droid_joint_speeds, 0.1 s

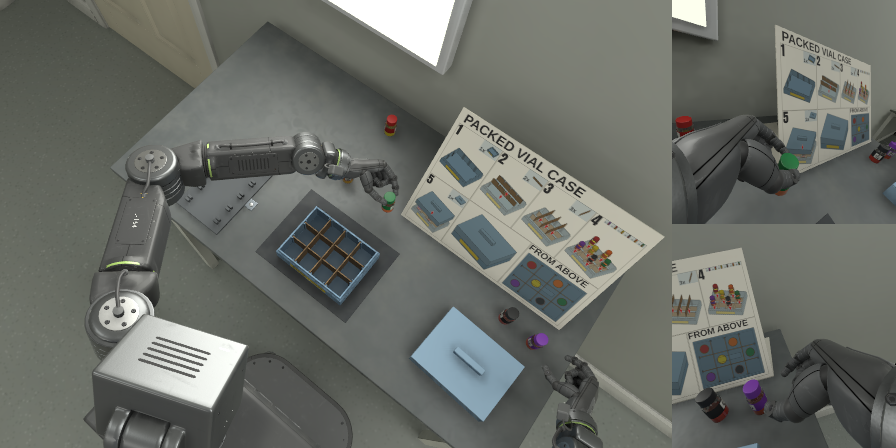R joints 101 89 -125 102 -80 8 -131, 525 -405 75, 39 67 -63, 87 -50 0, 23, tips 13 15 105, 12 64 105, 5 36 62, -9 34 56, -18 32 50. L joints 71 45 -81 89 108 -27 31, 595 61 106, -16 -80 -58, -98 19 0, 10, tips 13 -24 104, 13 -56 105, 5 -37 55, -9 -33 50, -18 -33 45. Torso joints 684. Base. Camera 170 -133 1093, 29 23 -93, 62 -78 0

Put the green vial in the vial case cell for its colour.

[0.01, 0.00, 0.01, 0.00, -0.02, 0.02, 0.02, 0.72, 0.000, 0.000, 0.000, 0.000, 0.000, 0.000, 0.000, 0.000, 0.000, 0.000, 0.000, 0.000, 0.000, 0.000, 0.000, 0.00, 0.30, -0.02, 0.66, 0.16, -0.13, -0.17, 1.00, 0.000, 0.000, 0.000, 0.000, 0.000, 0.000, 0.000, -0.005, -0.015, 0.001, -0.004, -0.014, -0.002, -0.005, -0.014, -0.005, 0.000, 0.000, 0.00]
